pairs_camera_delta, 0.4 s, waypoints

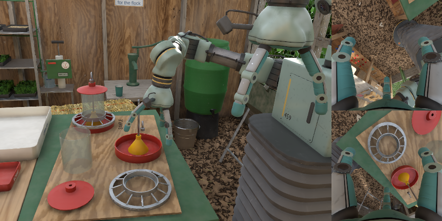R -41 64 872, -18 93 31, -62 -35 70, 142, tips 0 -82 147, 71 41 146, -71 41 147. L 176 -20 469, -4 92 38, -15 -38 91, 142, tips 0 82 147, 71 -41 147, -71 -41 147. Base. Camera 616, 5 -93 -37

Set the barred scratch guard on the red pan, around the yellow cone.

R: position x=-4 y=+61 z=+25 rotation rx=+8.8 ry=-44.2 rz=-14.6 thumb thumb_x=+0 thumb_y=+1 thumb_z=+0 index index_x=+0 index_y=+0 index_z=+0 middle middle_x=+0 middle_y=+0 middle_z=+0 | L: position x=+0 y=+0 z=+0 rotation rx=+0.0 ry=+0.0 rz=+0.1 | base forward=+0 left=+0 turn_left=+0.0
